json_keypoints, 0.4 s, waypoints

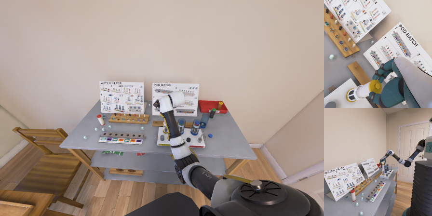R 556 -263 219, 1 -1 -100, 100 -9 1, 26, tips 15 24 124, 24 64 126, 6 66 126, -10 42 56, -22 42 51. Base. Head -22 40. Camera 71 -35 723, 71 -29 -64, -38 -93 0
{"arm": {"points": [555.1, -261.4, 339.3, 533.4, -261.1, 219.0, 579.5, -265.2, 219.6], "thumb": [15.3, 23.7, 124.5], "index": [23.6, 64.4, 125.9], "middle": [6.3, 65.5, 125.5], "ring": [-9.9, 42.5, 55.9], "little": [-21.8, 41.9, 51.0]}, "base": [0.0, 0.0, 0.000], "head": [-0.386, 0.698]}

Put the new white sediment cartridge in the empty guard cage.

{"arm": {"points": [558.3, -261.4, 329.3, 542.8, -261.7, 209.3, 573.7, -264.5, 209.4], "thumb": [17.3, 44.5, 119.2], "index": [22.1, 55.1, 123.3], "middle": [6.0, 56.2, 121.7], "ring": [-10.0, 42.7, 55.7], "little": [-21.5, 41.9, 51.2]}, "head": [-0.387, 0.698]}
